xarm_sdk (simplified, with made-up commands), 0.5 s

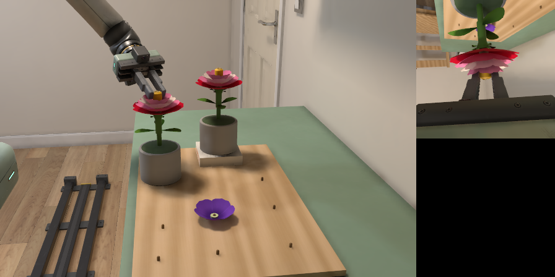R 450 209 1005, 39 -80 -46, 90 43 1, 19. Base. Camera 455 -759 1275, 11 92 -37, 99 -12 0
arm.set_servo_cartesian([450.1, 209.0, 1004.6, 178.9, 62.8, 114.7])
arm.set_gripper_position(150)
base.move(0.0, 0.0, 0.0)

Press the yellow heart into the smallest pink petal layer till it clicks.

arm.set_servo_cartesian([452.5, 208.5, 1005.9, 179.7, 61.2, 115.6])
arm.set_gripper_position(2)
base.move(0.0, 0.1, 0.0)
